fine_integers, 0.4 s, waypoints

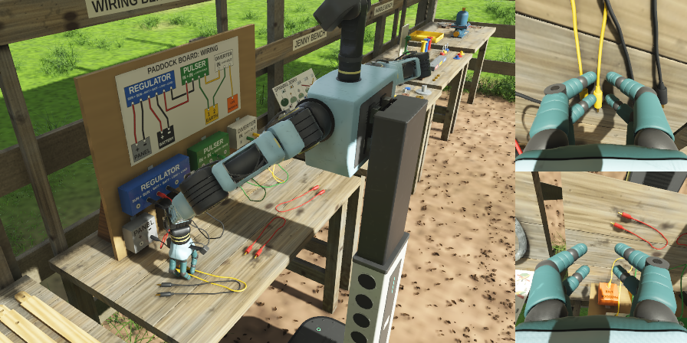R 297 -404 237, 7 2 -100, -18 98 1, 36, tips 19 -26 131, 19 26 131, -19 26 131, -19 -26 131. L 401 363 19, 1 0 -100, -25 97 -1, 12, tips 19 14 131, 19 -14 131, -19 -15 130, -19 14 131. Base. Camera -411 1101 992, 50 -71 -49, -82 -57 -2
29708,-40421,23678,-2723,30623,211,3605,1873,-2620,13099,1857,2604,13100,-1857,2576,13120,-1857,-2577,13123,40072,36267,1858,-3934,31037,-54,1173,1852,1412,13132,1857,-1381,13124,-1857,-1462,12981,-1857,1418,13108,0,0,0

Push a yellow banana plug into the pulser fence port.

29793,-40266,23734,-2725,30631,187,3598,1873,-2638,13106,1857,2615,13094,-1857,2579,13114,-1857,-2580,13118,39928,36570,1073,-4081,31113,103,0,1855,426,12803,1857,-11,12616,-1857,-410,12713,-1857,134,12627,5,7,3
